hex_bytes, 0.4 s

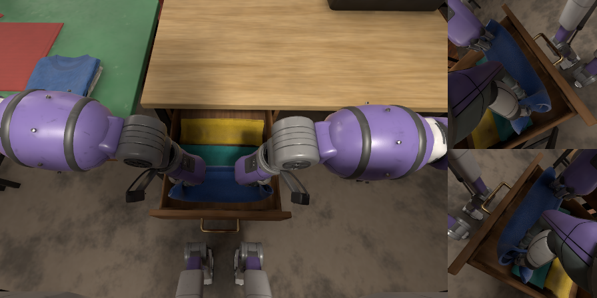R 93 503 131, 40 92 4, -92 40 3, 4, tips 13 34 125, 20 52 125, 3 53 126, -13 47 122. L -110 504 134, -39 92 5, -92 -39 0, 5, tips 15 -34 126, 21 -55 127, 3 -53 127, -13 -47 121. Base. Head 0 66. Camera 1286, 0 91 41, 100 0 0

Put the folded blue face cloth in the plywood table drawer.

829831874800800800FFF8008008008008008008008008008008008008277D38757F3801802FFF800800800800800800800800800800800800800800800800800
